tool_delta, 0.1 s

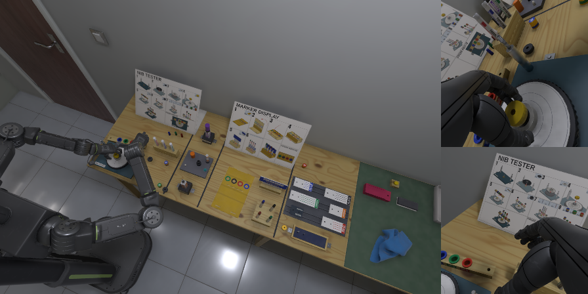R -432 1162 599, -44 88 17, 37 0 93, 81, tips 13 -10 103, 18 89 104, 3 90 105, -11 90 102, -24 88 86. L -600 1319 591, 0 100 0, -90 0 -44, 41, tips 12 -12 105, 22 -63 105, 6 -68 106, -8 -34 55, -18 -33 50. Base. Camera 1382, 0 90 44, 100 0 0

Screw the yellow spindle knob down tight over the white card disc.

R501499500500500500500 L500496498499501500484t500499500i498502500m500506499r500500500l500500500 B500500500
